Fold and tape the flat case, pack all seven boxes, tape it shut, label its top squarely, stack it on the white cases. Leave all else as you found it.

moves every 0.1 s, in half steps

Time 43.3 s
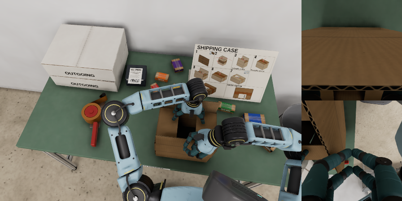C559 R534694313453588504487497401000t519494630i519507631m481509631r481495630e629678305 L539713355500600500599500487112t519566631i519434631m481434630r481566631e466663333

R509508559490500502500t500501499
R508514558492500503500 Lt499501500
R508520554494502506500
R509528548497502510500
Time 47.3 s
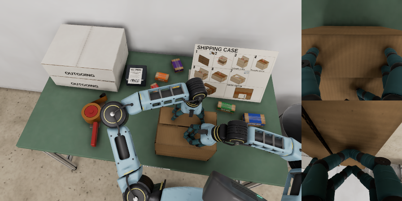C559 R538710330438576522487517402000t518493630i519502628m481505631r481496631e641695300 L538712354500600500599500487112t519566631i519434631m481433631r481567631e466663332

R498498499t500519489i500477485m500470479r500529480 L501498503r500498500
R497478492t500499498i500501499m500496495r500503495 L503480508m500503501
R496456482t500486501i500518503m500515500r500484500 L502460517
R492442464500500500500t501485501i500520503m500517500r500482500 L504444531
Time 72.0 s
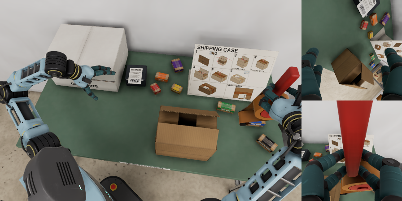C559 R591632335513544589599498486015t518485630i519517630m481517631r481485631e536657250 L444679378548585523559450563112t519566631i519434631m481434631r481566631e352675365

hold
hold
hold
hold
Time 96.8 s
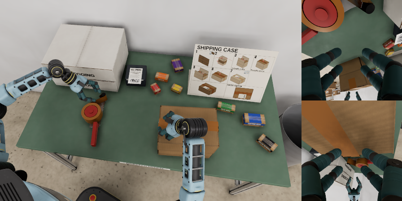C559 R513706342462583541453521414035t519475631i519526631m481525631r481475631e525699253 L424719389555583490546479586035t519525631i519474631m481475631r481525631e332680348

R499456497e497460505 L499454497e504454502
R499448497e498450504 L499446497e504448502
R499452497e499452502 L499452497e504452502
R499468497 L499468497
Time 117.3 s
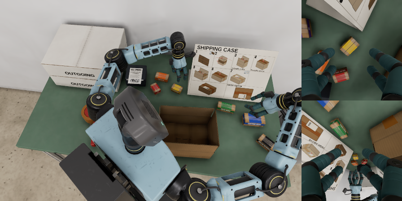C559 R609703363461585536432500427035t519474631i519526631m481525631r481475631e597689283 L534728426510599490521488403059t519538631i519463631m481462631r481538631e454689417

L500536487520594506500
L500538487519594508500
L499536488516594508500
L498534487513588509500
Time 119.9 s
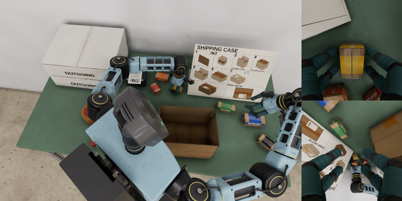C559 R609703363461585536432500427035t519474631i519526631m481525631r481475631e597689283 L534758424500600500451500413044t519530631i519469631m481469631r481531631e457698414

Lt500496500i500504500m500505500r500496500
Lt500492498i500512497m500512497r500488497
Lt500482494i500528489m500527490r500472490
Lt500472488i500541479m500540480r500460480
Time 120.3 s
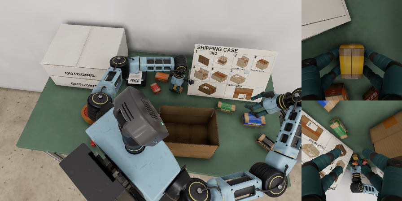C559 R609703363461585536432500427035t519474631i519526631m481525631r481475631e597689283 L534758424500600500451500413034t519525630i519475631m481475630r481525631e457698414

Lm500539480r500461480
Lt500474489
hold
Li500540479
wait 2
L498446499
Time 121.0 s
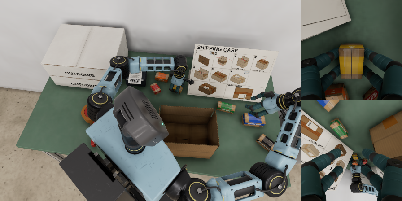C559 R609703363461585536432500427035t519474631i519526631m481525631r481475631e597689283 L534758424500600500451500413033t519524630i519475630m481475630r481524630e457698414

L498394499500502500500
L498354499500510500500
L499338497500522500500
L498334499500534500500
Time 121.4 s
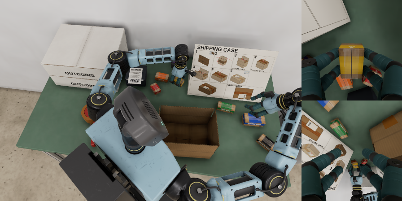C559 R609703363461585536432500427035t519474631i519526631m481525631r481475631e597689283 L534736424501600500445501417033t519524630i519475630m481475630r481524630e457691416

L497334496499544502500
Re499500506 L497336485499550502500e521410500
L496344464501552503500e512388495
L496372426502552501500e506396492
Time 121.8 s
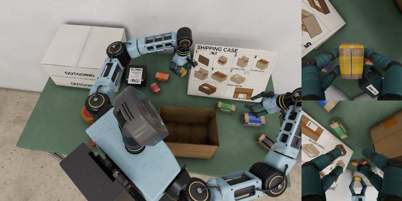C559 R609703363461585536432500427035t519474631i519526631m481525631r481475631e597690283 L534711421501600500425501434033t519524630i519475630m481475630r481524630e459677416

L495406389500552500500e506414489
L492446360499552502500e510444489
L492474344499552502500e519466490
L491490337499552502500e531482489
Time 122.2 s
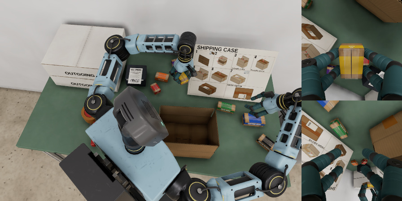C559 R609703363461585536432500427035t519474631i519526631m481525631r481475631e597689283 L533702399501600501409501459033t519524630i519475630m481475630r481524630e460666415

L493496333497554501500e541486486
L491498333497554501500
L491502333497554501500
L491508333497552501500
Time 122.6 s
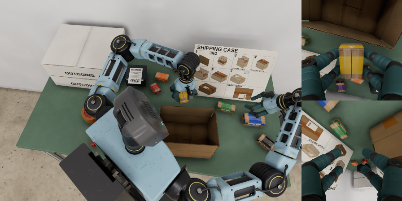C559 R609703363461585536432500427035t519474631i519526631m481525631r481475631e597690283 L533702373501600501401501487033t519524630i519475630m481475630r481524630e467664412

L492514344497550501500
L492514387499536502500
hold
L496504473497508501500
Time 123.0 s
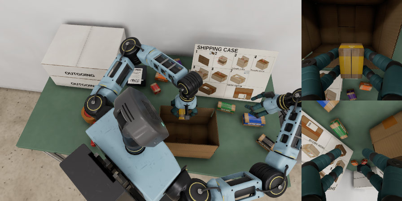C559 R610703363461585536432500427035t519474631i519526631m481525631r481475631e597690283 L532704356500600501400500506033t519524630i519475630m481475630r481524630e477663407

hold
hold
hold
L498544499
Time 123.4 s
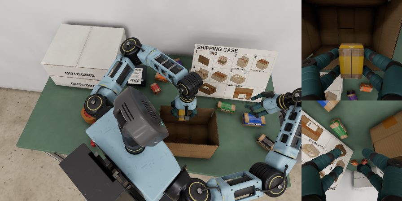C559 R610703363461585536432500427035t519474631i519526631m481525631r481475631e597690283 L532704355500600500400500506033t519524630i519475630m481475630r481524630e478663407

L496590498
L496624500
L496636500e500556509
L495640497e497560510
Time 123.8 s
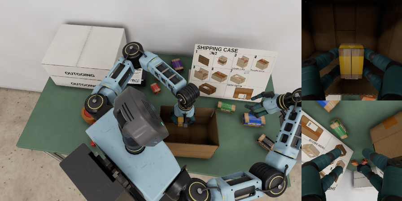C559 R610703363461585536431500427035t519474631i519526631m481525631r481475631e597690283 L532724355500600500400500506033t519524630i519475630m481475630r481524630e478671409

L495642497
L495638497
L495628497
L496602500
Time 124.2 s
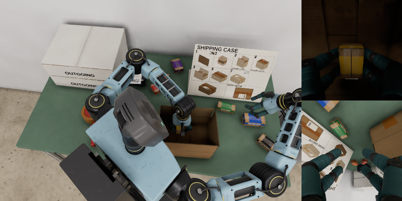C559 R610703363461585536431500427035t519474631i519526631m481525631r481475631e597690283 L532746355500600500400500506033t519524630i519475630m481475630r481524630e479681409

L496576500
L496554500
L496542498
L498528499
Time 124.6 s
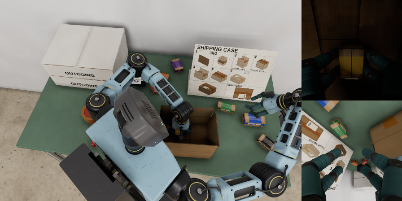C559 R609703363461585536432500427035t519474631i519526631m481525631r481475631e597690283 L532755355500600500400500506033t519524630i519475630m481475630r481524630e479686409

Lt500481494i500532487m500531487r500470487
Lt500493498i500511497m500511497r500489497
Lt500501500i500499500m500499500r500501500
Lt500503500i500497500m500497500r500503500
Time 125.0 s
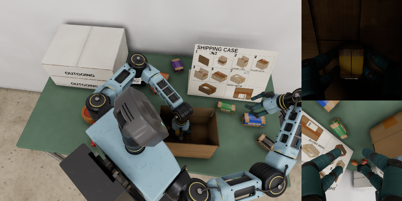C559 R610703363461585536432500427035t519474631i519526631m481525631r481475631e597690283 L532756355500600500400500506037t519526630i519473631m481473631r481526631e479687408

Lt500505500i500496500m500496500r500505500
hold
hold
L498498499500502500500i500498500m500498500r500502500
Lt500502500
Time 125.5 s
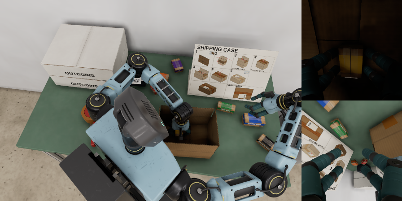C559 R610703363461585536432500427035t519474631i519526631m481525631r481475631e597690283 L532756355500600500400500506044t519530630i519470631m481470631r481530631e479687408

Lt500502500m500498500r500502500
L497500501t500502501
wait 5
L497500501
hold
hold
hold
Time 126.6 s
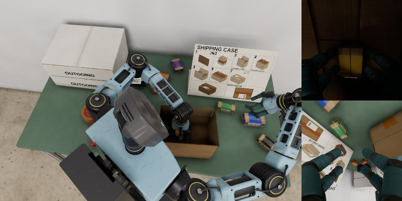C559 R610703363461585536432500427035t519474631i519526631m481525631r481475631e597690283 L532756355500600500400500507047t519532631i519469631m481468631r481532630e479687408

L498446499
L498394499
L497352501
L496338500
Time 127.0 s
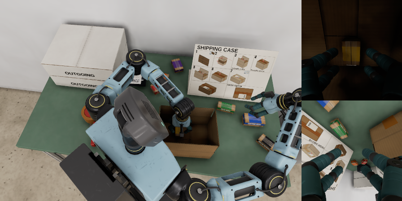C559 R610703363461585536432500427035t519474631i519526631m481525631r481475631e597690283 L532744355501600500400501507047t519532631i519469631m481468631r481532630e478681409

L497332501
L497332501500498500500t500506500i500493500m500494500r500506500
L497340505500486500500t500518500i500481500m500482500r500518500
L497352514500470500500t500529500i500470500m500471500r500529500e491430491
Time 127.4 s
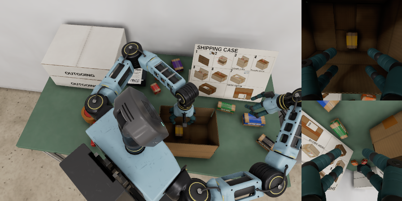C559 R610703363461585536432500427035t519474631i519526631m481525631r481475631e597690283 L532717355501600500400501505059t519538631i519463631m481463631r481537631e477670409

L497378532500446500500t500523500i500474500m500474500r500526500e480438496
L497406553501426498500t500515500r500517500e467450503
L497436573499412497500e456466511
L499460588499406497500t500502500
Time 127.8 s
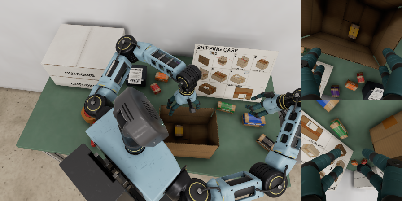C559 R610703363461585536432500427035t519474631i519526631m481525631r481475631e597690283 L532700362502600500405502470109t519563632i519438631m481438631r481562631e472661409

L499478597500404496500
L500490599500404496500
L500496599498404495500
L500498599498404495500
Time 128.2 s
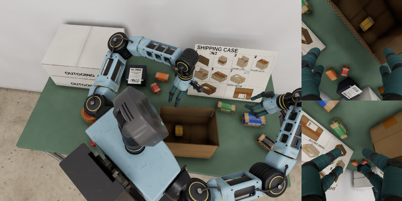C559 R609703363461585536432500427035t519474631i519526631m481525631r481475631e597689283 L532698378504600500434503425110t519563632i519437631m481437631r481563631e464660412

L499500601498404495500
L499498601498404495500
L499500601498404495500e468498506
L500498599497404494500
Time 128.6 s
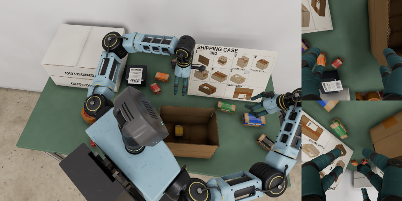C559 R609703363461585536431500427035t519474631i519526631m481525631r481475631e597690283 L533698395506600501483502402110t519563632i519437631m481437631r481563631e458661414

L500498599497404494500
L500498599496404495500
L500500599494404494500
L500500599494404494500
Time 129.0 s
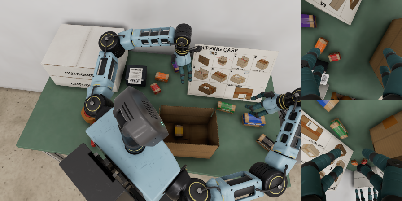C559 R609703363461585536431500427035t519474631i519526631m481525631r481475631e597690283 L533698411508600501536498407110t519563632i519437631m481437631r481563631e454661415

L500500599495404493500
L500500599495404493500
L500500599494404494500
L501500600494404494500
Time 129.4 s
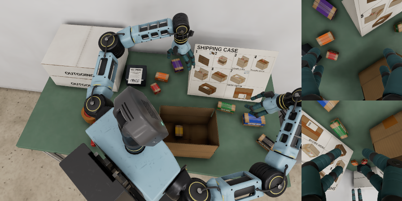C559 R609703363461585536431500427035t519474631i519526631m481525631r481475631e597690283 L534698428510599502579493439110t519563632i519437631m481437631r481563631e454662415

L501500600492404494500e523496494
L502500598492406494500
L501498598492406494500
L501500598492406494500
